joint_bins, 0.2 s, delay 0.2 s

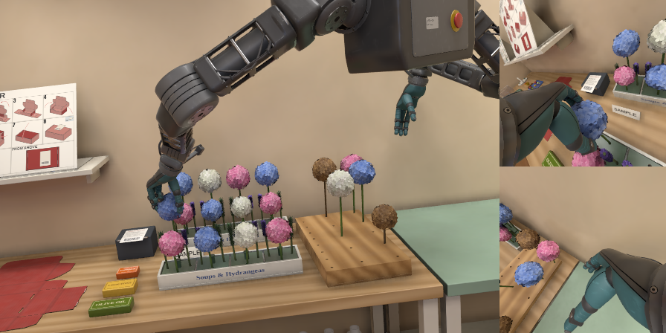R joints -37 20 39 136 49 -96 31, 250 -395 340, -25 49 -84, 77 -43 -48, 96, tips 15 -12 123, 21 106 124, 4 106 125, -13 107 122. L joints 43 54 -72 85 30 -42 66, 587 338 214, 1 -7 -100, -98 -20 0, 63, tips 15 -5 124, 24 -84 125, 6 -82 125, -10 -40 65. Torso joints 763. Base. Camera -634 1067 617, 74 -64 -21, -67 -74 -11

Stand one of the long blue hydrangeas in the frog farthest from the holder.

128 128 128 128 128 128 128 255 128 128 128 128 128 128 128 128 128 128 128 128 128 128 128 128 128 128 128 235 128 139 127 128 116 128 128 116 128 128 128 129 128 128 128 128
